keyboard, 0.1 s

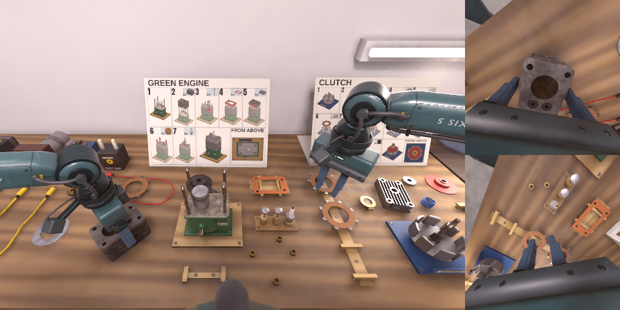R 222 363 319, 0 100 1, -74 -1 68, 26. L -274 459 272, 0 100 1, -74 0 68, 90. Base. Head 0 40. Camera 507, 0 64 77, 100 0 0

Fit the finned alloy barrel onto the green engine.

-
